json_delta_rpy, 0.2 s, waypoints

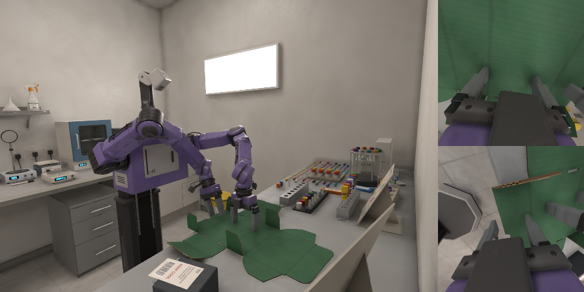R 388 78 817, 35 -3 -94, 93 -9 35, 60. L 544 66 815, 0 0 -100, -99 10 0, 94. Base. Camera 1050 -680 1262, -63 76 -14, 77 64 -4

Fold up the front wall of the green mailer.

{"right": {"position": {"x": 3.2, "y": -0.1, "z": -1.1}, "rotation": {"roll": 0.0, "pitch": 0.1, "yaw": 0.0}}, "left": {"position": {"x": -0.2, "y": 0.2, "z": -8.7}, "rotation": {"roll": -0.1, "pitch": 0.0, "yaw": 0.1}}, "base": {"forward": 0.1, "left": 0.0, "turn_left": 0.0}}
